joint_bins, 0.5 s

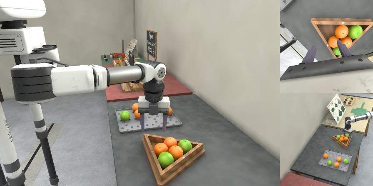R joints 80 101 -92 115 -81 84 -43, 652 -170 926, 0 -1 -100, 98 -22 0, 69. Torso joints 633. Base. Camera 516 -804 1325, 13 92 -37, 99 -14 -2

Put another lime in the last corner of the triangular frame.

100 131 135 171 129 125 137 160 128 128 128 128
